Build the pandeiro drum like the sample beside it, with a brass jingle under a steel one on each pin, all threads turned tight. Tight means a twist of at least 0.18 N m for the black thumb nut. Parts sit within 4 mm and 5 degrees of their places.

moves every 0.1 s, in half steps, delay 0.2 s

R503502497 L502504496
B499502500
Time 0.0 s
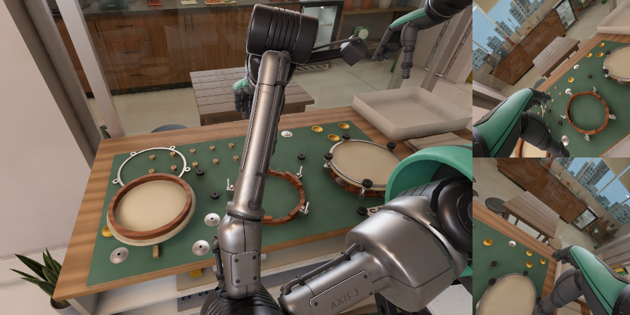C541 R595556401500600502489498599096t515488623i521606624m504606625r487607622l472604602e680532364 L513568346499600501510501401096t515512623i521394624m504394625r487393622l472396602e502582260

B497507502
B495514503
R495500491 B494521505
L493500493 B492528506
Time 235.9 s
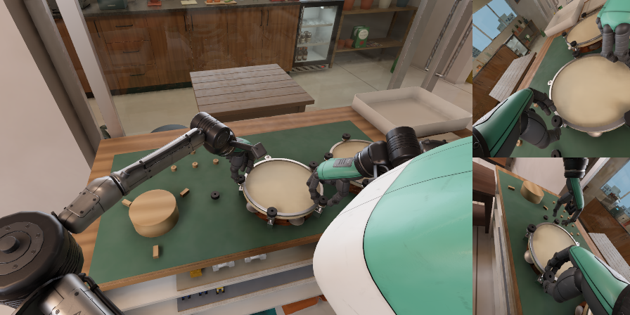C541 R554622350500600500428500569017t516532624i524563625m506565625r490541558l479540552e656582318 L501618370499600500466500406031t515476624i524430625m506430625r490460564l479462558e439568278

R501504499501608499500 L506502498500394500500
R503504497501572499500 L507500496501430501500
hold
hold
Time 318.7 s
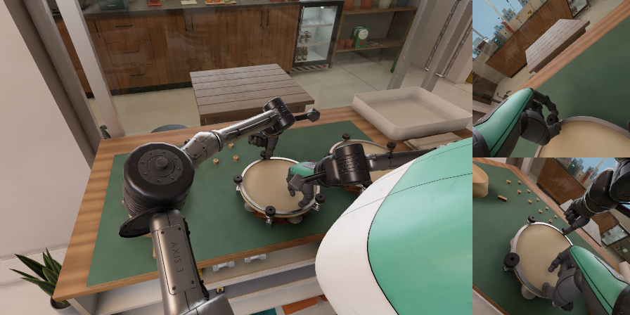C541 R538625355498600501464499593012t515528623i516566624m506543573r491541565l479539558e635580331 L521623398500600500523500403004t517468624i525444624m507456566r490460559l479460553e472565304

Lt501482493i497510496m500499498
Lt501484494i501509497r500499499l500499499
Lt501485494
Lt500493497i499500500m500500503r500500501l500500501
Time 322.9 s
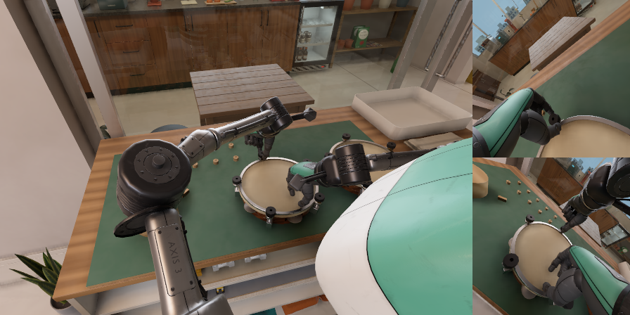C541 R538625355498600501464498593012t515528622i516567624m506543573r491541565l479539558e635580331 L517622397500600500523500403009t518469624i515436625m507455563r490458556l478458551e469564303

L500504500499534499500t495476491
L500504500500518500500
Lt492477491
L501504499500502500500
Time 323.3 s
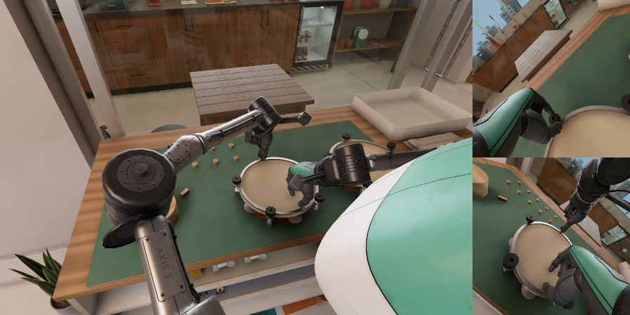C541 R538625355498600501464498593012t515528622i516567624m506543573r491541565l479539558e635580331 L517622397500600499500499400008t521468624i515436625m507455563r490457556l478458551e465567302

Lt491477490
hold
hold
Lt490477491i505526489
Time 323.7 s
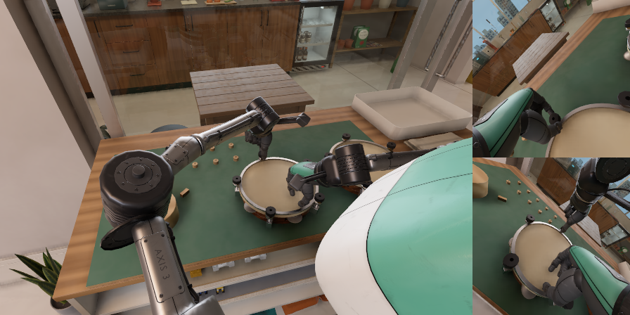C541 R538625355498600501464498593012t515528622i516567624m506543573r491541565l479539558e635580331 L517622397500600500499500400008t521468624i515436625m507455563r490457556l478458551e464567302

hold
hold
L500504497500520500500
L500504497500534500500
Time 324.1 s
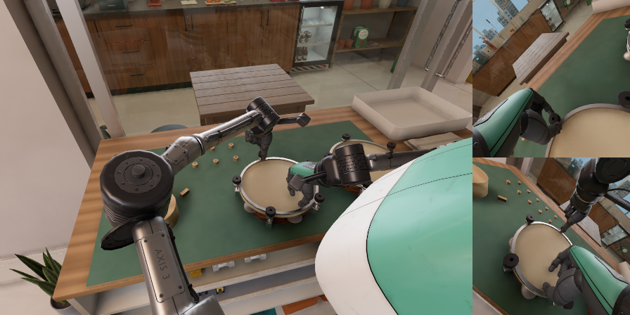C541 R538625355498600501464498593012t515528622i516567624m506543573r491541565l479539558e635580331 L517622397500600500499500400008t520468624i515436625m507455563r490457556l478458551e464567302

L499504499499528499500t490477491
L499504499499514499500
hold
L500504497500502500500
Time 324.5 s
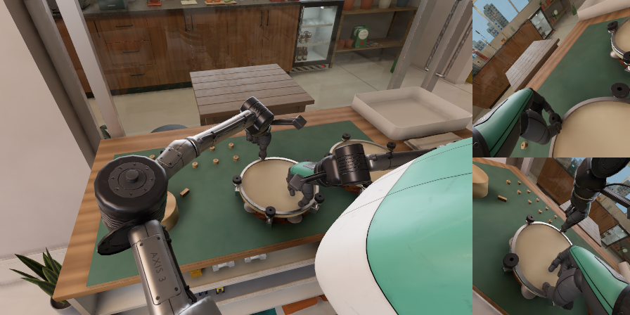C541 R538625355498600501464498593012t515528623i516567624m506543573r491541565l479539558e635580331 L517622398500600500484500401008t520468624i515436625m507455563r490457556l478458551e462570301

Lt489477490
hold
Lt494488496i503514496
L500502497t501500500i500501500
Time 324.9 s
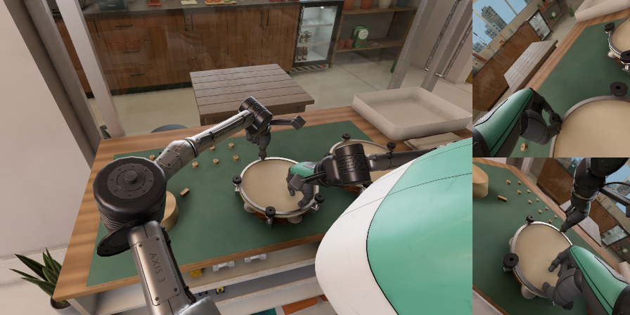C541 R538625355498600501464498593012t515528623i516567624m506543573r491541565l479539558e635580331 L517622397500600500483500401008t519468624i515436625m507455563r490457556l478458551e462570301

Lt501501500i500499500
Lt500502500i500499500
R503522497l500500501 Lt499502500i500499500
R503502497t500493502i499506502m500500501 Lt499503500i500499500
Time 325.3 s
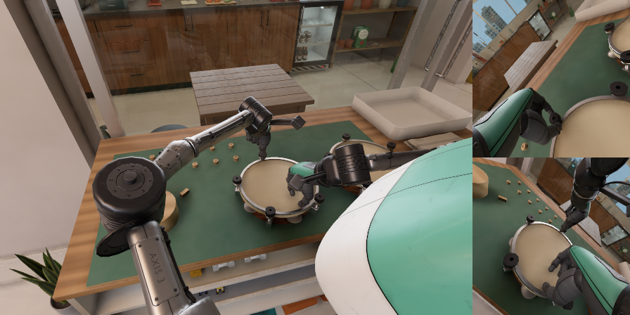C541 R538625355498600501464498593012t515528623i516567624m506543573r491541565l479539558e635580331 L517622397500600500483500402010t520470624i515434626m507455563r490457556l478458551e462570301

R503484497t500497501i499503501r499500501 L500496500t499505500i500497499m500500502r500501501l500501501
R501468499499498499500t500504500i500498500m500500499r499500500 L500480497t498505500m500501506r500501502
R502458496500490500500t499498501i499500500m500500501r500500501l500500501 L501468489500504500500t497504500i500498500r500502506l501502505
R500460494500476500500 L497468476500510500500m500500506r500501504l501501504
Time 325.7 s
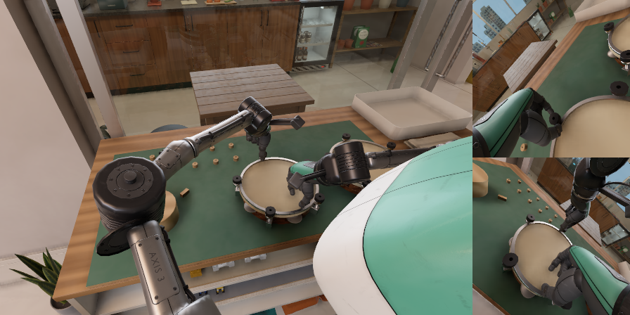C541 R538623355499600500464500593017t515525624i515570625m507543574r490541565l479539559e634579331 L517622398500600499482500402016t519474624i515431625m507455564r490457556l478459551e462569301

R506470495500466500500t500496501 L495478467500516500500t498501500m500500502r500501507e500508503
R516480494499462499500i500501500 L494490463500522500500m500500502r500501505l501501503
R526490493499460499500 L495498461500526500500m500500502
R532496491497458500500 L497502460499528501500l500501503
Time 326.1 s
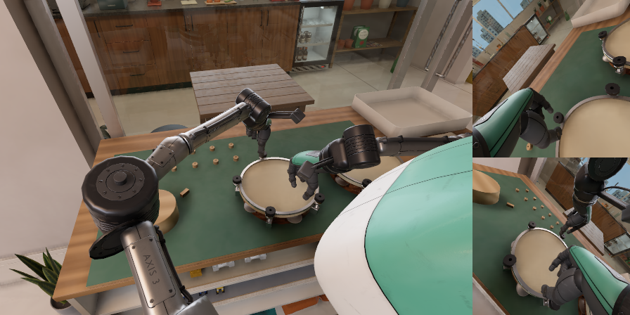C541 R539615354500600500449500586018t515523625i515570625m507543574r490541566l479539560e639578329 L517616394500600500474500403019t516477624i515429625m507456570r490459563l479460555e458567297

R533500492499458501500 L497502460499530501500m500500502r500500501
R533500492499460501500 L495502459500530500500m499500502
R532504491499460499500e525518486 L494502454499530499500l500499501
R529506490499460499500 L493502450499530499500m500500502
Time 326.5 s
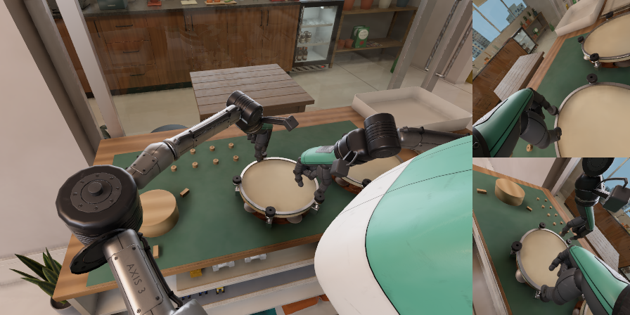C541 R545614353500600499426501568018t515523625i515571625m507543574r490541566l479539560e649582323 L516615387500600500456500410019t516477624i515429625m507456572r490460566l479462559e452570294

R523512493500464500500 L493504450499530499500e490522498
R517516495499470501500 L494502452500530500500m500500501e492522500
R510514496499460501500 L494500454500530500500e496526504
R504510496497434500500 L494506457499530501500e498528507
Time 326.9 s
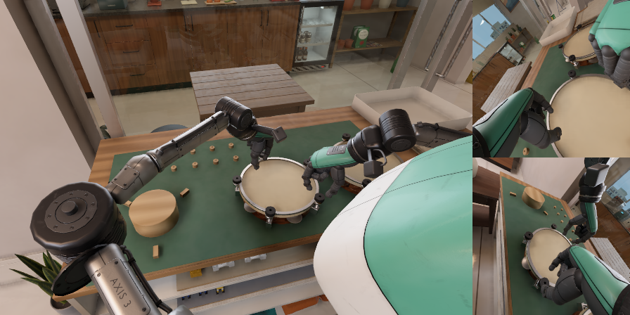C541 R551616353501600500411501546019t515523625i515571625m507543574r490541566l479539560e655584319 L515615378500600500438500422019t516477624i515429625m506457574r490460566l478461559e446572289

R500500497499412501500 L494502463500530500500e501522507
R499502496499402501500 L497506463497530500500
R500502497499400501500 L495506464497528500500
R501500499499398501500 L495508464500522500500
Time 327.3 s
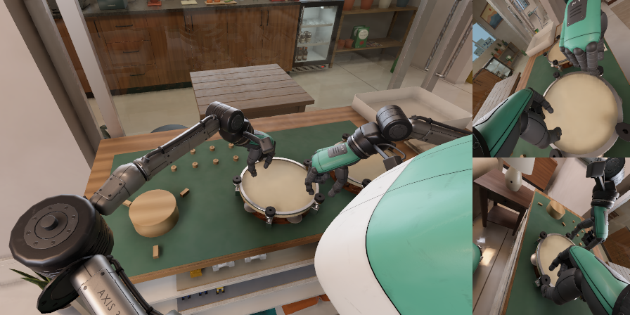C541 R552617352501600499400501501019t515523625i515571625m507543574r490541566l479539560e651587322 L513616370500600501423500436019t516477624i515429625m506457574r490460566l478461559e442575286

R501500499499400501500 L496516466500520500500
R500500497499400501500e399510552 L498524470500520500500
R500500497499420501500 L498530480499520499500t499502500i500498500
R500502497500458500500 L499528490499516499500
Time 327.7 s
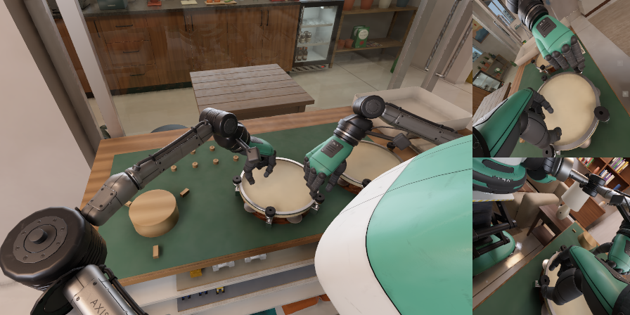C541 R552617352501600499422500437019t515523625i515571625m507543574r490541566l479539560e638590331 L513618364500600500413500450019t516477624i515429625m506457574r490460566l478461559e440579283

R502500496500488500500 L502524496500510500500
L503524495
L502524496e516510521
L500520497e516508521
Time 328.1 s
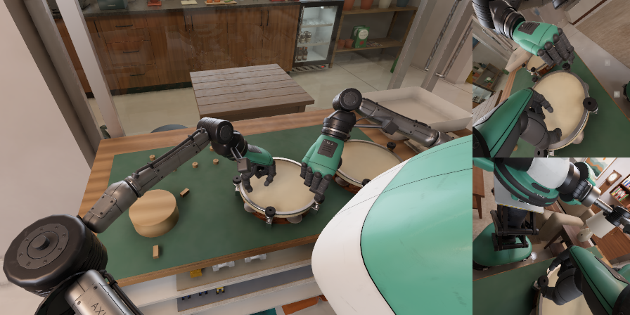C541 R552617352501600499443500418019t515523625i515571625m507543574r490541566l479539560e633590333 L512623362500600500409500459022t515478624i515428625m506457574r490460566l478461559e440582284

L497516497e516508521
Le516516524
hold
Lt501501501
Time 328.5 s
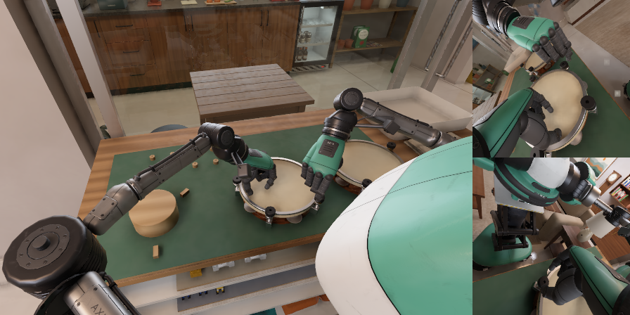C541 R552617352501600499443500418019t515523625i515571625m507543574r490541566l479539560e633590332 L513625362500600501409501459021t515478624i515428625m506457574r490460566l478461559e440581283

R500502500
hold
L500522497
L500526497
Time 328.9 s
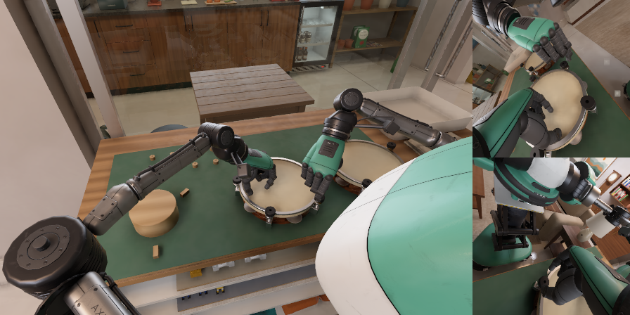C541 R552617352501600499443500418019t515523625i515571625m507543574r490541566l479539560e633590332 L513625362500600501409500459021t515478624i515428625m506457574r490460566l478461559e439582284

L499530496
L497532497
hold
Li499499501
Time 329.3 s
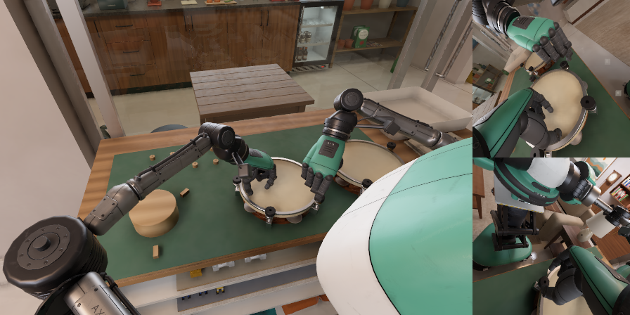C541 R552617352501600499443500418019t515523625i515571625m507543574r490541566l479539560e633590332 L513625362500600501409500459021t515479624i515428625m506457574r490460566l478461559e440582284

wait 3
R502500506501502501500 L497534497
R505504509501506501500t500504499i500498500
R504524507t500507499i500496500 Li500498501
R503542503t500506500i500496500 Lt502501501
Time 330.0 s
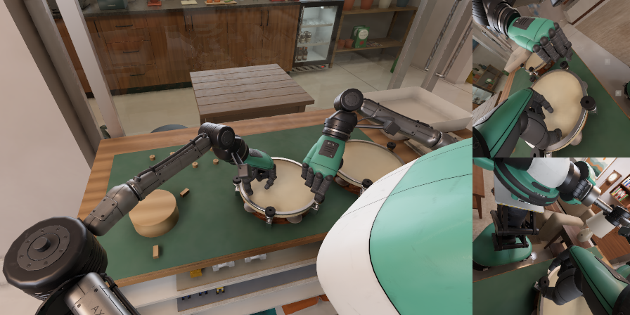C541 R552617352501600499442500418019t515523625i515571625m507543574r490541566l479539560e634590332 L513625362500600501409501459021t515479624i515429625m506457574r490460566l478461559e440582284

R501536501i500496500 Li500497501
Rt500503500i500496500
Rt500498500i500496500 Li499497500
R499502501t500502499i500498499
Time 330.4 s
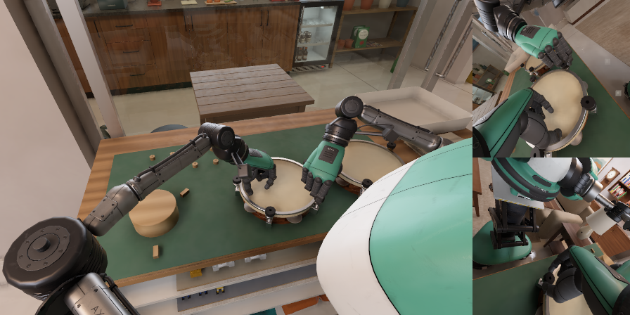C541 R553623353501600500440500420011t515529625i515566625m507543574r490541566l479539560e635593332 L513625362500600501409501459021t515479625i515429626m506457574r490460566l478461559e440582284

Rt500506498i500495498m500500498r500500498l500500498 Li499497500
Rm500500497r500500497 Lt502501500i499497500
Rt500505499i501495499l501500497
Rm500500497r500500497
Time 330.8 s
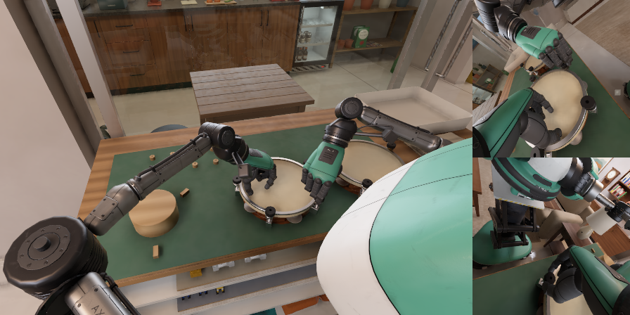C541 R553623353501600500440500420009t515530624i515565625m507543573r490541564l479539558e635593332 L513625362500600501409500459021t515478625i515428625m506457574r490460566l478461559e440582284

Rt500505499m500500497r500500497l501500498
R497504505m500500497l500500498 Lt502501501i499496501
Rt500506499i500495499m500500497r500500497l500500498
R497504505i500493499m500500497l500501498
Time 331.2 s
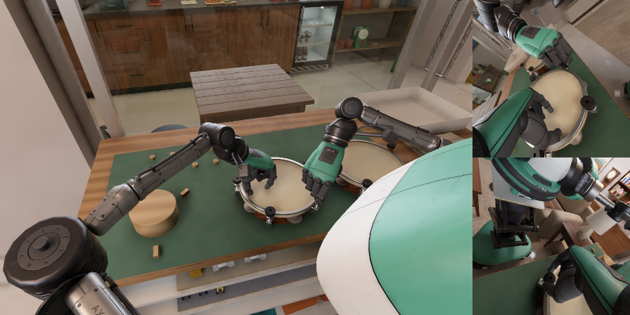C541 R553622353501600500440500420009t515530624i516565625m507543570r490540561l479539556e635593332 L513625362500600501409500459021t515479624i515428625m506457574r490460566l478461559e440582284

Rt500507498i501492498m500500497r499501498l500501498
Rt500508497i501490497m500500497r499501498l500501498
Rt499510497i501489496l500501498
R498504504501504501500t500513497i502487496m500501498r500501498 Lt502502501
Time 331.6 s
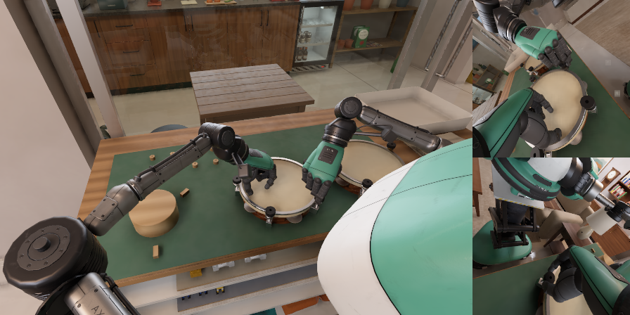C541 R553623353501600500441500420008t516531624i516565625m507544565r490541558l478541553e635593332 L513625362500600501409500459021t515478624i515428625m506457574r490460566l478461559e440582284

R498504504501524501500t501520493i503480493l500501499
R497504503501548501500t501522492i503478492r500501499
R497504503501564501500t501522492m500501499r500501499e532502485
R497504503501570501500l500500499
R496504504500570500500t502522492r500501499 Lt503502500
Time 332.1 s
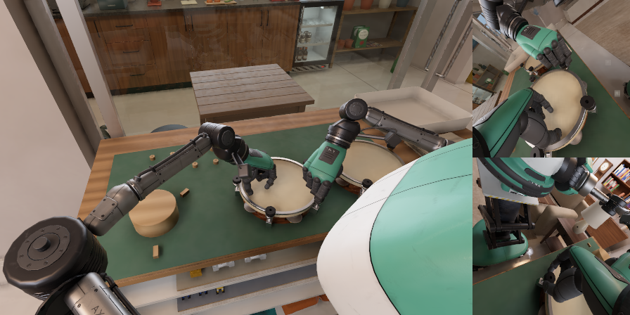C541 R553623353500600500426500433007t515531624i516563625m507545564r490542557l478542552e642593329 L513625362500600501409500459021t515478624i515428625m506457574r490460566l478461559e440582284

R495504507499570501500t504522492 Lt503503500i500496501
R495504507500570503500e525494483
R498504507501570501500
R498506507500570500500 L499536496
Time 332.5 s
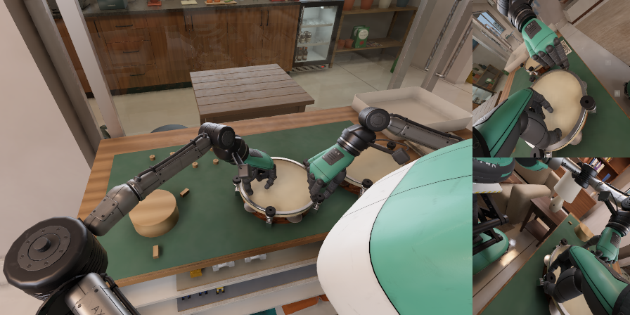C541 R553623353500600500403500474008t514531624i515563625m507545563r490543556l478542551e651591323 L513625362500600502409501459021t515479624i515428625m506457574r490460566l478461559e439582284

R498506507500568500500
R500506508501554501500 Lt503503501
R500506503500496500500 Li500496501
Rt507524492
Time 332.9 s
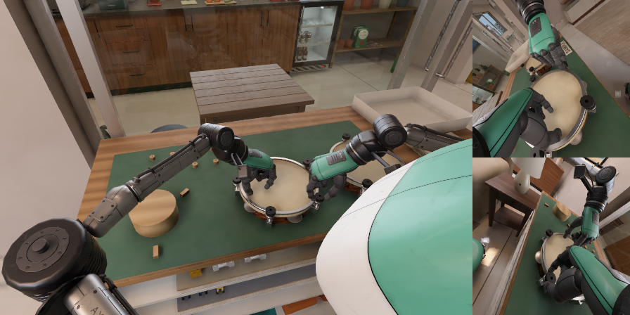C541 R552623353500600501402500519008t512531624i515563625m507545563r490543556l478542551e656589319 L513625362501600502409501458021t515478624i515428625m506457574r490460566l478461559e439582284

Lt503503502
hold
hold
R500506503497516500500
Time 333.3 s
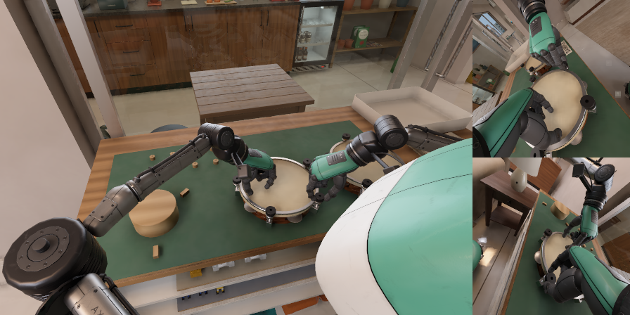C541 R552623353500600501401500512008t513531624i515563625m507545563r490543556l478542551e655589319 L513625362500600502409501458021t515478624i515428626m506457574r490460566l478461559e439582284

R500506503497532500500 Lt502504501
R500506503499540499500
R501506504500538500500t509523492i503480493
R501506504500526500500 Lt502505501
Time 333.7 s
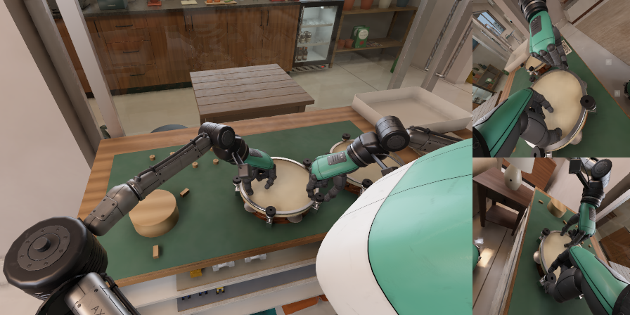C541 R552623352500600500403500525008t511531624i515563625m507545563r490543556l478542551e656589319 L513625362500600501409500458021t515478625i515428626m506457574r490460566l478461559e440582284

Li499496500
R500506503499504499500 Lt502505500
Rt511524491
L497536497
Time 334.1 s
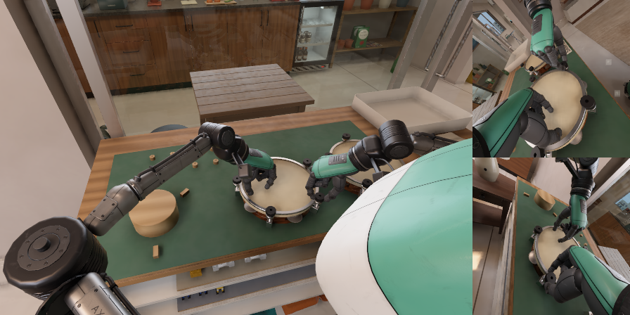C541 R552622353500600500407500538008t511531624i515564625m507545563r490543556l478542551e656588318 L513625362500600501409500458021t515478625i515428626m506457574r490460566l478461559e440582284

R501506501500510500500 Lt502505501
R501506501500526500500 Lt500499500i500501500
R501506501499536499500e485492513 Lt501493499i501507499m500500498r500500498l501500498
R500506503499540499500t512523492i503480493 Lt501488498i502512498m500500497r500500497
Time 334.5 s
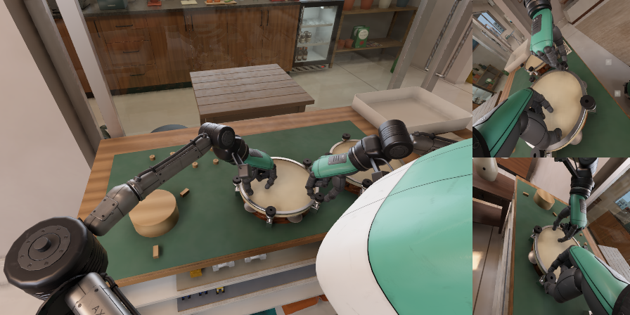C541 R552622353500600500408500540008t512531624i515564625m507545563r490543556l478542551e656588318 L513625362500600501409501459022t515479624i515428625m506457574r490460566l478461559e440582284

R500506503499534499500 Lt501485497i502515497m500500497l501500497
R501506501500520500500 L499534496t501485497m500500497r500500497
Lt500489499i500505499m500500497r500500497l500500498
Rt513524491 Lt499505502i498487503m500500502r500500502l500500502
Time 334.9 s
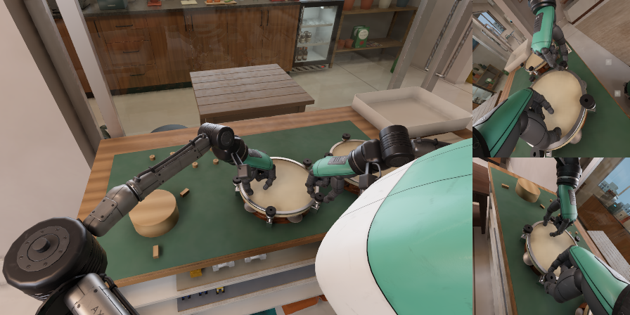C541 R552622353500600500421500562008t511531624i515564625m507545563r490543556l478542551e656586319 L512625362499600501409500458012t515474623i517439623m506457571r490460563l479461557e439582284

Lt500507502m500500502r499499503l500501502
R500506500499504499500 Lt500508502i499487502
R500506500499514499500 Lt500507502i499487502m500500502r500500502l500500502
R500506500499524499500 Lt500507502i498487502m500500502
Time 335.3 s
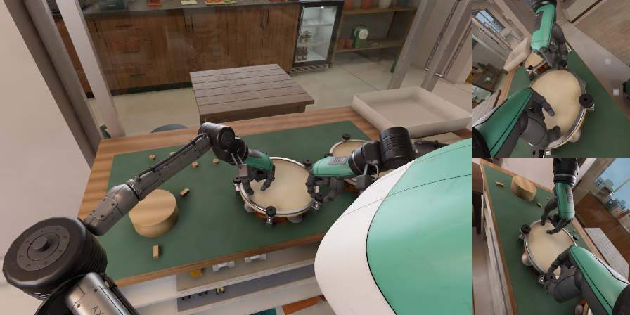C541 R552622353500600500422500562008t512531624i515564625m507545563r490543556l478542551e656586319 L512625362499600501409499458013t515475623i516437623m506457572r490460564l479461558e440582284

R501506501499520499500 Lt500507502i498487502m500500502
Lt500508502i498488502
Li498488502
Rt513523491 Lt500509502
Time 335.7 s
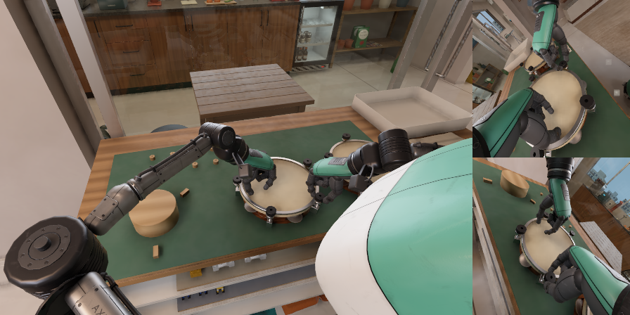C541 R552622353500600500429500571008t513531624i515564625m507545563r490543556l478542551e654585320 L513625362499600501409500458018t515476624i515431624m506457574r490460566l479461559e440582284

Li499489502
R500506500500510500500 Li499489501
R500506500500524500500 Lt500510501
R500506500500526500500
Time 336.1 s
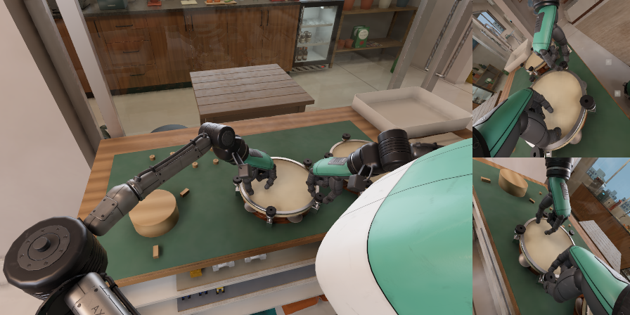C541 R552622353500600500430500571008t514531624i515564625m507545563r490543556l478542551e654585320 L513625362500600501409500458019t515477625i515428626m506457574r490460566l479461560e440582284

Lt500511501
L497536497
Li499492501
Lt500511501
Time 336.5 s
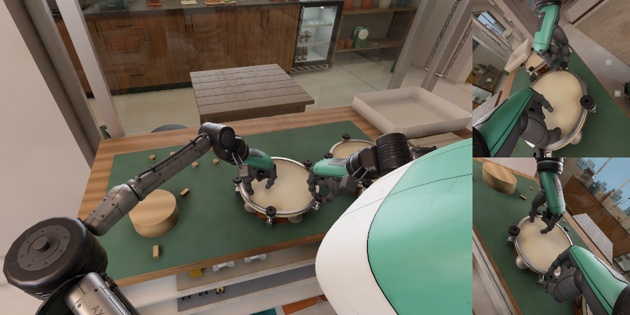C541 R552622353500600501439500579008t514532624i515564625m507545563r490543556l478542551e653585321 L513625362500600501409501458021t515477624i515426625m506457574r490460566l479461560e440582284

Rt510517494i502484495 Lt500512501i499493501
R500506500497502500500t503506499i500495499
Rt500499500i500501500
Ri500501500 Li500494501
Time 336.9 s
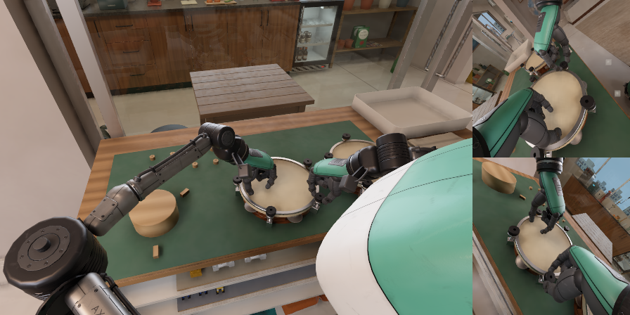C541 R552623353500600500439500579008t514532624i515565625m507545563r490543556l478542551e653585321 L513625362500600501409501458021t515478624i515426626m506457574r490460566l479461560e440582284

Rt500498500i500501500 Lt501512501
R499504501t500497500i500501500
R499500501i500502500
R499484501t501494500i500504499m500499504r500498504l501499503 Li499494500
R498470504500496500500i500504500m500498507r500499504l500499503
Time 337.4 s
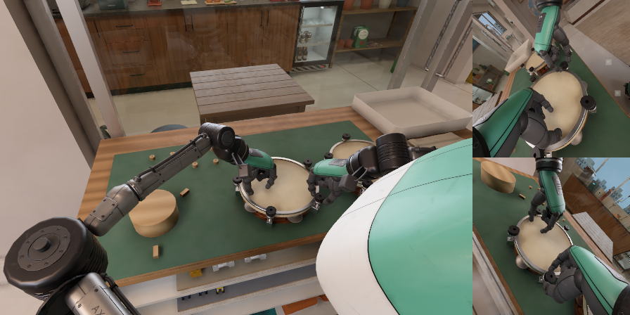C541 R552623353500600500440500580012t513529624i515568626m507545563r490543556l478542551e653585321 L513625362500600502409501458022t515479624i515427626m506457574r490460566l479461560e440582284

R497468521500488500500i500501500m500498507r500498507l501498506 Lt500511501i499495500
R498474542500480500500m499500506l500499503
R500488551500470500500m499500505r500500504
R499496549499464501500m500500502r500500502l500500502e485510513
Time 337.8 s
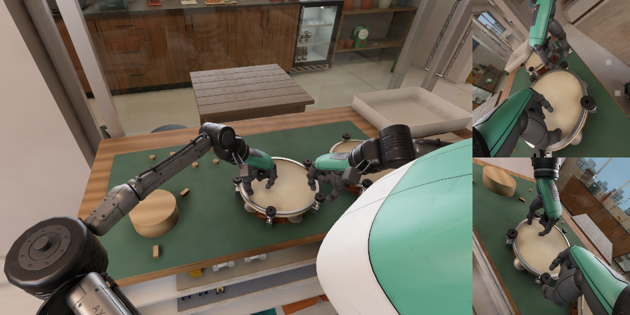C541 R552618354500600500437500578019t514524624i515572625m507543569r490541560l478540554e653584321 L513625362500600501409501458023t515479624i515426625m506457574r490460566l479461560e440582284

R500502551499462501500m500500502r500500502 Li500496501
R500502557500464500500t501500501
R499504562500462500500r500500502l501500502
R498504564499462501500 Li500496501
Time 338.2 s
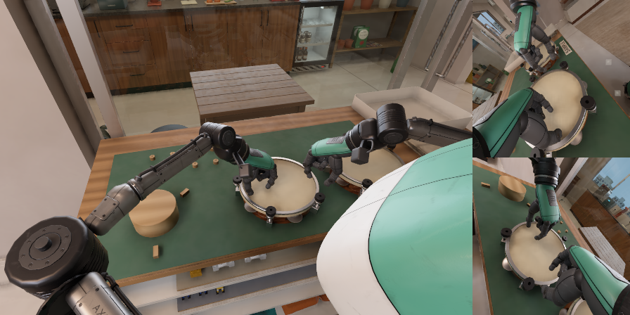C541 R553616366500600499419501559019t514523624i515571625m506543573r490541565l478539558e652585322 L513625362500600501409500458023t515479624i515427625m506457574r490460566l479461560e440582284

R499506559499462501500 Lt500510501
R498508552500462500500 Li500497501
R500508545500464500500
R499510541500468500500
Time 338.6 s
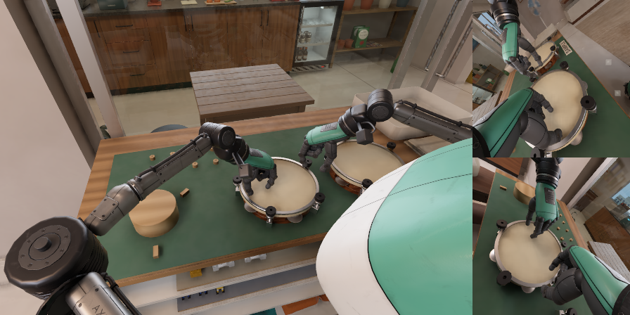C541 R553616378500600499407501536019t515523625i515571625m506543574r490541566l479539559e646587326 L513625362500600501409501458023t515480624i515427626m506457574r490460566l479461560e440582284

R499514538500476500500 Lt500509501
R499520535500476500500e440510529 Li500497500
R500518521500446500500e421510535
R501508507501408501500e391506543
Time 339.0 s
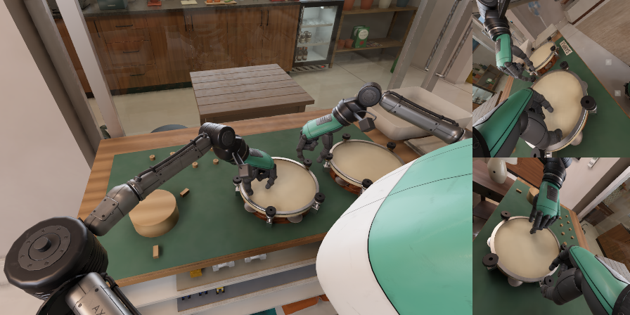C541 R553617385501600499402501518019t515523625i515571625m506543574r490541566l479539559e641589329 L513625362500600502409501458023t515480625i515427626m506457574r490460566l479461560e440582284

R499504499500386503500e357500547
R495502494500386503500 Lt499508501
R494502490499422501500
R495502488 Li499498501
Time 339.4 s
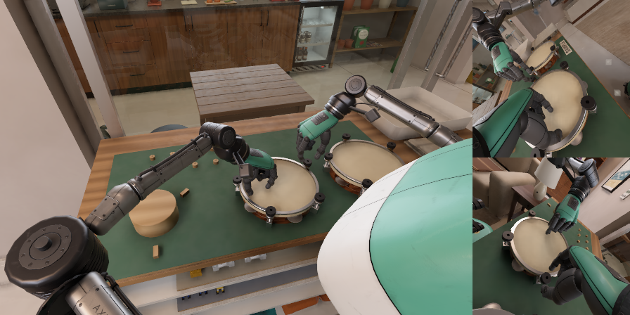C541 R553619388500600499410500456019t515523625i515571625m506543574r490541566l479539559e622588336 L513625362500600501409500458023t515480625i515427625m506457574r490460566l479461560e440582284

Lt499508501
R495504488501496499500
Li500498500
Lt500507500i500498500
